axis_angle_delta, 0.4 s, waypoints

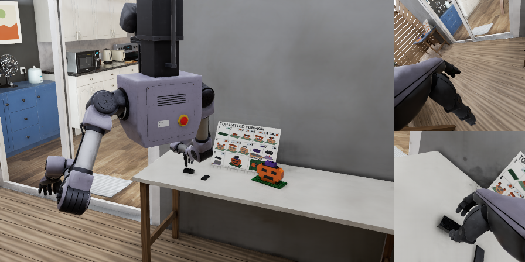R 512 -492 62, 0 0 -100, 53 -85 0, 44, tips 15 17 124, 23 76 125, 5 76 125, -11 40 66, -27 38 60. L 330 350 148, 0 0 -100, -100 0 0, 96, tips 15 12 123, 26 -105 124, 5 -106 125, -16 -106 122, -40 -102 103. Base. Camera -1213 693 929, 77 -56 -30, -58 -82 2

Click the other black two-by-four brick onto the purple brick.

right position: -0.1 -0.2 -2.8; rotation: -0.60 -0.68 -0.41 0.1; gripper: 4.4; thumb: 0.0 0.0 0.0; index: 0.0 -0.1 0.0; ring: 0.0 0.1 -0.1; little: 0.0 0.0 0.0
left thumb: 0.0 0.0 0.0
base: 0.0 0.0 0.0
